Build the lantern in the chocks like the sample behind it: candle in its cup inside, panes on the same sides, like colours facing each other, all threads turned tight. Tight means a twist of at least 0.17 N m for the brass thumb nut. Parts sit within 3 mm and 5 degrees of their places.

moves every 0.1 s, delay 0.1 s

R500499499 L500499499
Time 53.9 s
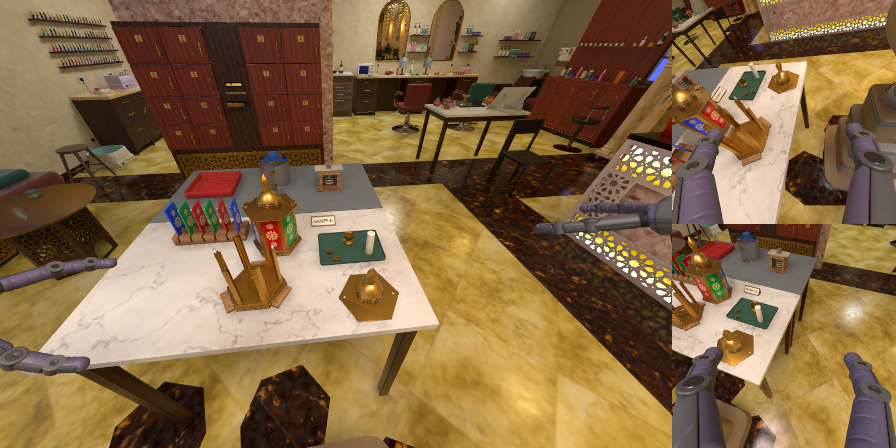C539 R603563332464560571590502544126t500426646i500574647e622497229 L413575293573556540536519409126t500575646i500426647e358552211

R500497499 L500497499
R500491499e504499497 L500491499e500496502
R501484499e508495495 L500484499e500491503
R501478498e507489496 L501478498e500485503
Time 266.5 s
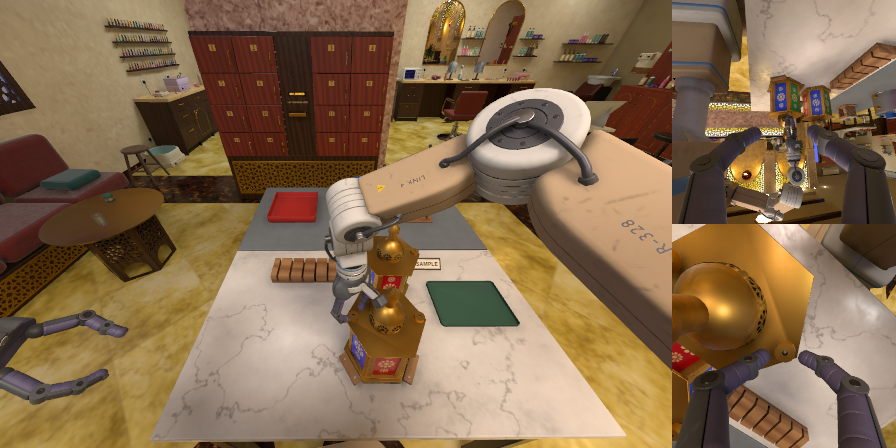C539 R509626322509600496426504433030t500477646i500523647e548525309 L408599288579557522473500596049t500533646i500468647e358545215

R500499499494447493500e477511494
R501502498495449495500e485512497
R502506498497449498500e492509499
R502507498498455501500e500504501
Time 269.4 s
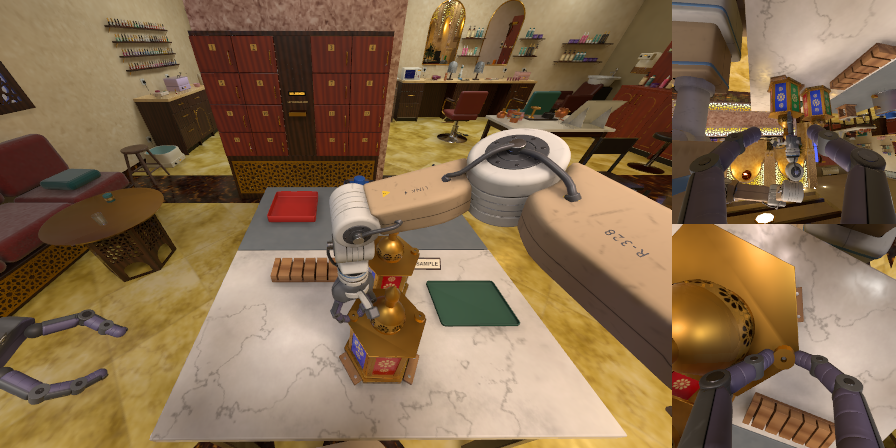C539 R509630321505600499404505471017t500483646i500517646e553535313 L408598287579557522473500596049t500533646i500468647e358545215

R502498499503558500500e497498499
R502498499503557500500
R502498499503556499500e498501500
R502498499503554500500
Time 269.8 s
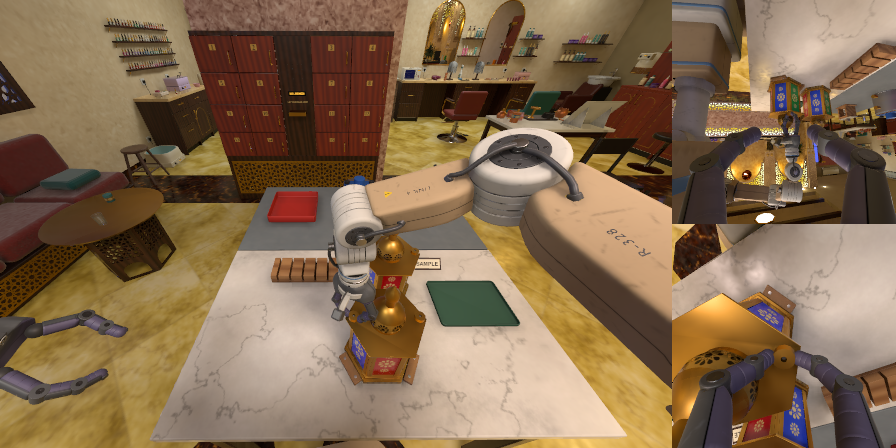C539 R509630322505600500417504556017t500483645i500517646e553536313 L408599287579557522473500596049t500533646i500468647e358545215

R502498499503546500500e498506500
R502498499502536500500
R502498499501520500500
Rt500521491i500470485
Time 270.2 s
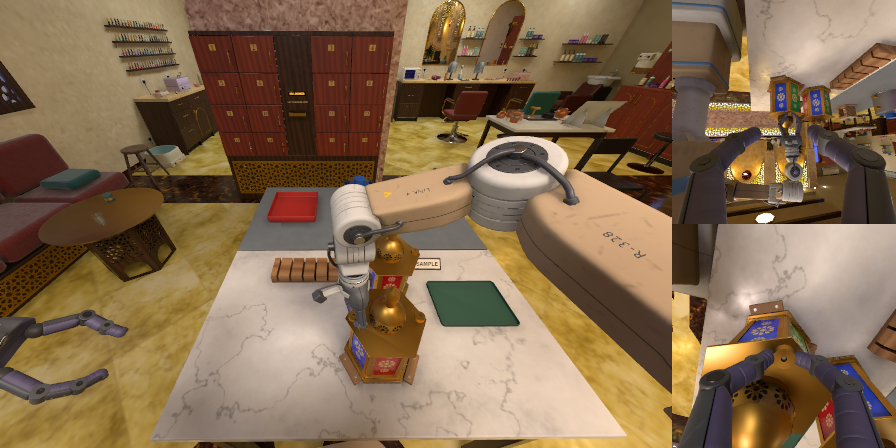C539 R509630322506600500471501596017t500483645i500517646e554538313 L408599287579557522473500596049t500533646i500468647e358545215

Rt500517492i500475488
Rt500520491i500472486
Rt500516493i500477489
R502498499500498500500t500506498i500492497
R501498500500495500500t500499500i500501500
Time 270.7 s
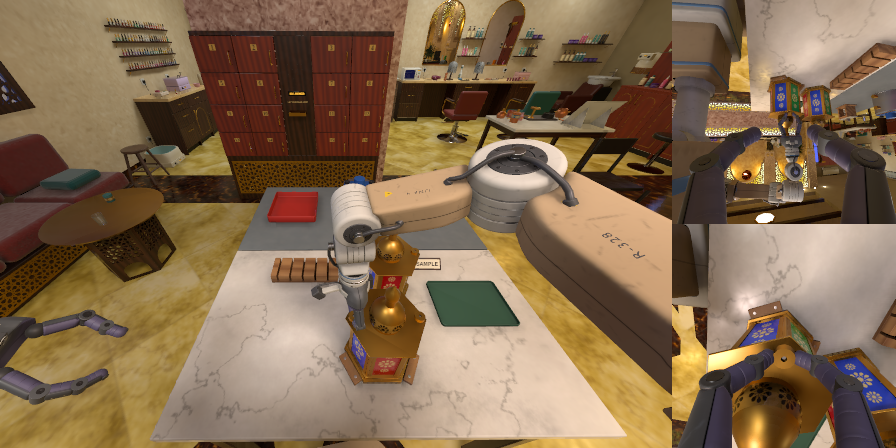C539 R510630322506600500477501597017t500483645i500517646e554538313 L408599287579557522473500596049t500533646i500468647e358545215

R501496500499486500500t500497500i500503500
R501493499499475500500t500497500i500504500
R501491499498462500500e495485497
R501490499497452500500e495482496
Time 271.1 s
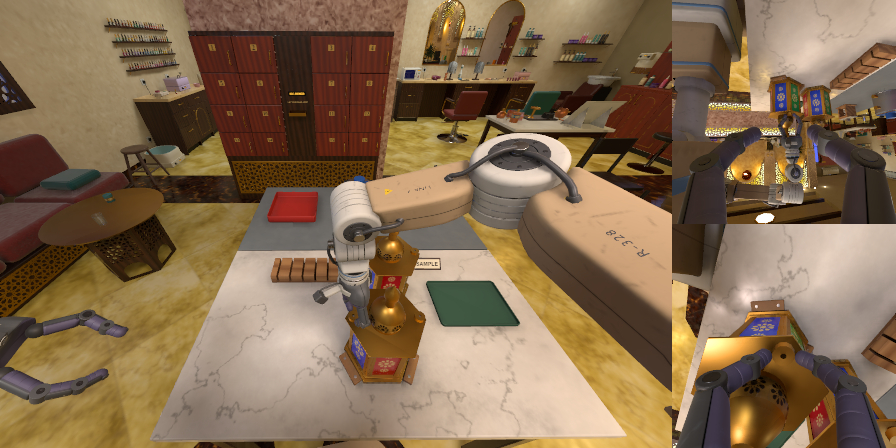C539 R509628322506600500451503587025t500479646i500520646e553536313 L408599288579557522473500596049t500533646i500468647e358545215

R501492499497449500500t500499500e495485496
R502495498497448500500i500501500e496489497
R502497499497449500500t500499500e496490497
R501499499497447500500t500499500
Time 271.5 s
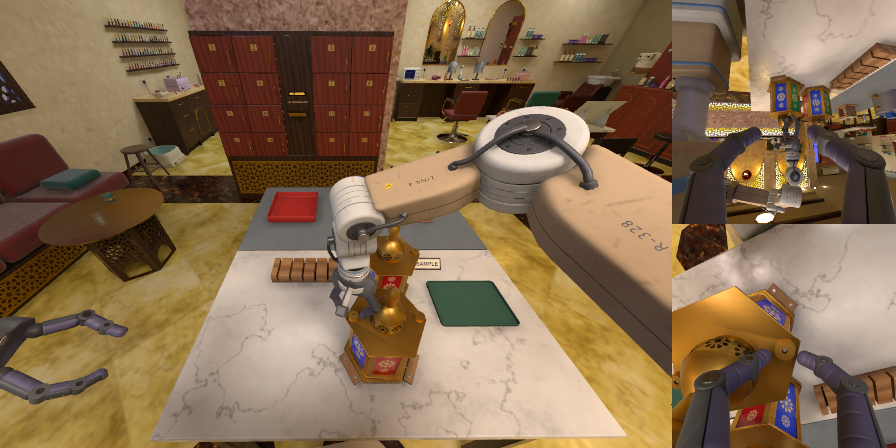C539 R509626322506600500404505527027t500478646i500522646e552530312 L408599288579557522473500596049t500533646i500468647e358545215

R501499499497448500500t500499500i500501500
R501499499495448500500e490491495
R501499500493448498500
R500499500492447496500e479499493
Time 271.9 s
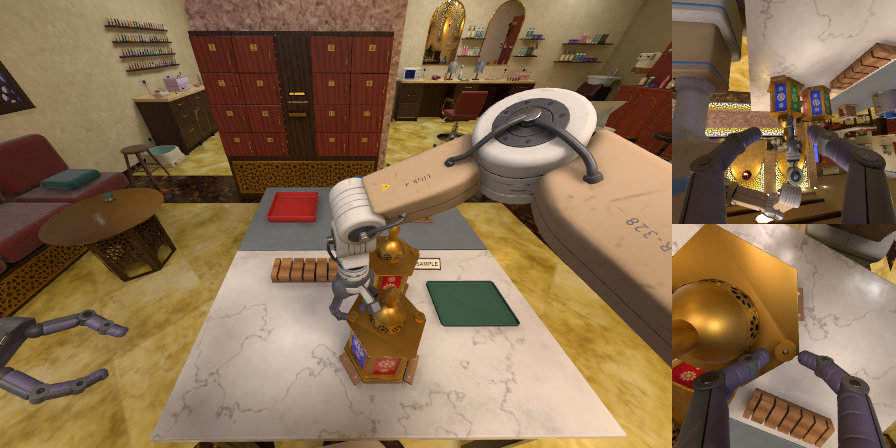C539 R509626322507600498414505450029t500477646i500523646e550525310 L408599288579557522473500596049t500533646i500468647e358545215

R500499499492448494500e478507494
R500499498493448494500e478513495
R500502498496449495500e483511496
R502506498497450497500e491507498
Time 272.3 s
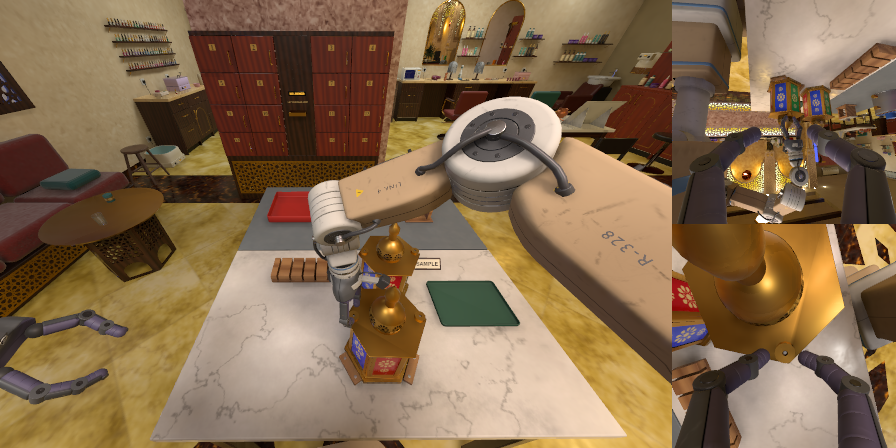C539 R509626322518598497475501403029t500477646i500523646e542527307 L408599288579557522473500596049t500533646i500468647e358545215

R502507498498454500500e499502500
R502506498498462503500e507504504
R502504499498474503500e510504505
R502502499498486502500
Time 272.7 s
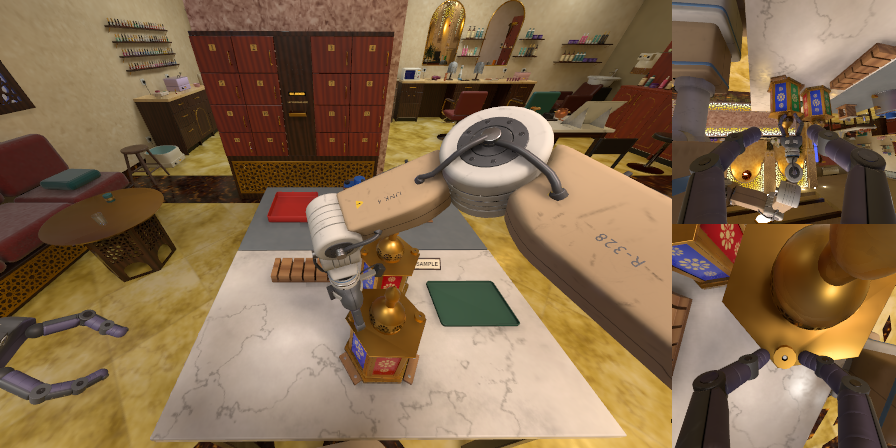C539 R509629322516599505538498407029t500477646i500523646e541529308 L408599288579557522473500596049t500533646i500468647e358545215

R501500499499493501500
hold
hold
hold
R502499498t500505500i500496500
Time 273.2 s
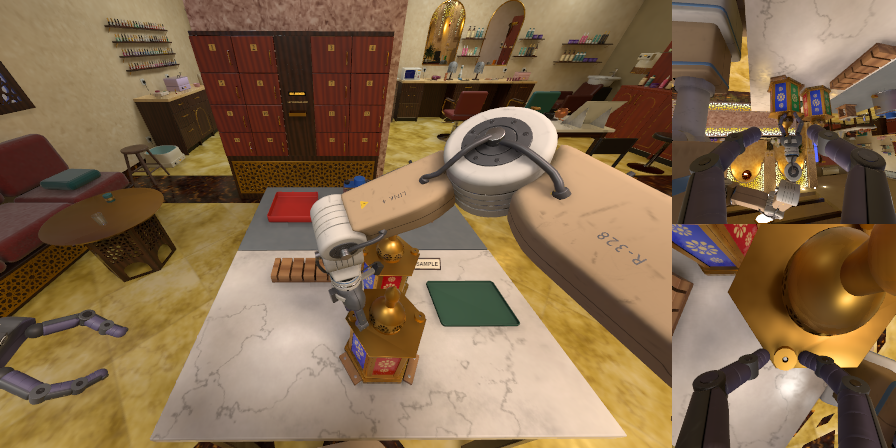C539 R509630322515599505547497412029t500477646i500523646e543529309 L408599288579557522473500596049t500533646i500468647e358545215

R502499497500501501500
R501499497t500505500
R501499498500501500500t500500499i500496500
Rt500500499i500496501
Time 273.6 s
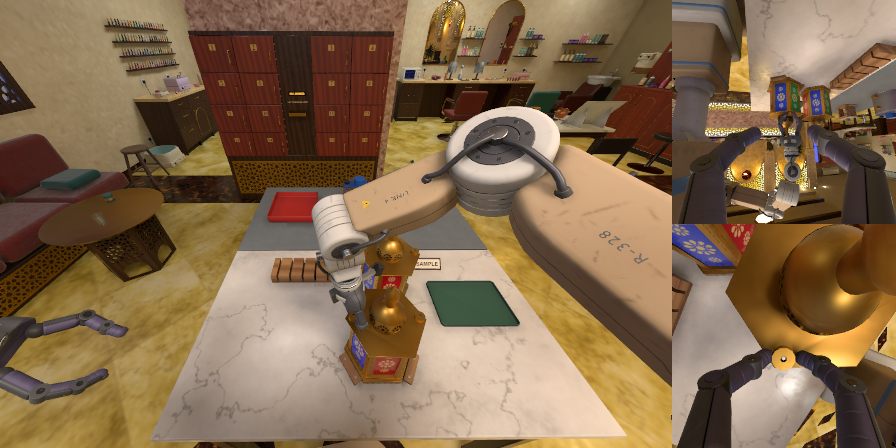C539 R509630321514599505546498411023t500480646i500520646e544529309 L408599288579557522473500596049t500533646i500468647e358545215

R501498498501503500500t500506498i500495498
R501498498502509499500t500516495i500481492
R501499499502517498500t500525489i500470483
R501499499502532497500t500527487i500467481
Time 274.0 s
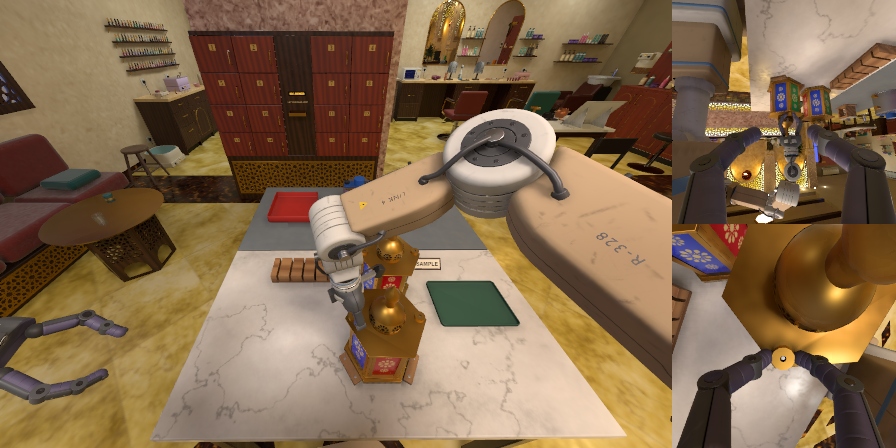C539 R509630321516599505536499407019t500481646i500517646e543530309 L408599287579557522473500596049t500533646i500468647e358545215

R501498499502546498500i500466482
R501498499503553501500t500525488i500467482
R502498499505555505500e514505506
R503498499507556507500
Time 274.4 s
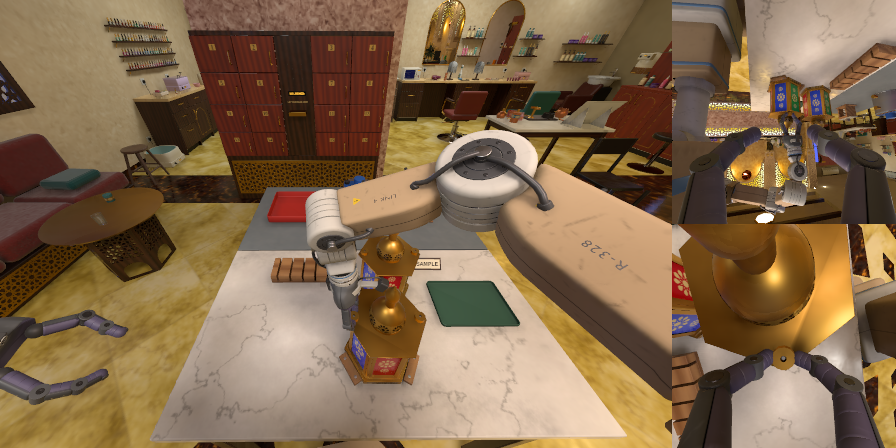C539 R509630321517598497468502405017t500483645i500516645e542535309 L408599287579557522473500596049t500533646i500468647e358545215

R503498498508557507500e525502508
R503498498508556505500e515501504
R502498499508557502500e508499502
R502498499506557501500e501500500
